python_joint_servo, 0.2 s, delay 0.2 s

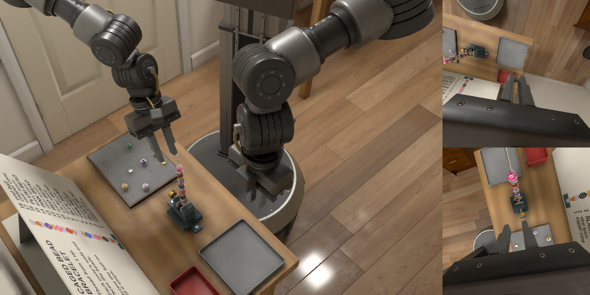R joints 92 11 -110 103 -49 -14 -63, 504 22 157, 19 36 -91, 88 -47 0, 25. L joints 112 26 -122 79 -71 24 118, 610 281 277, 0 -1 -100, 40 92 0, 11. Torso joints 831. Base. Camera 1091 430 1045, -57 -26 -78, -41 91 0
right.servo_j([1.602, 0.184, -1.916, 1.798, -0.858, -0.247, -1.108])
right.gripper.move(0.025)
left.servo_j([1.951, 0.448, -2.133, 1.382, -1.245, 0.410, 2.063])
left.gripper.move(0.011)
torso.move(0.831)
base.move(0.000, 0.000, 0.000)

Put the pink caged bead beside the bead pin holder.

right.servo_j([1.666, 0.059, -1.862, 1.579, -0.905, -0.089, -1.132])
left.servo_j([1.951, 0.449, -2.134, 1.382, -1.245, 0.411, 2.062])
left.gripper.move(0.000)
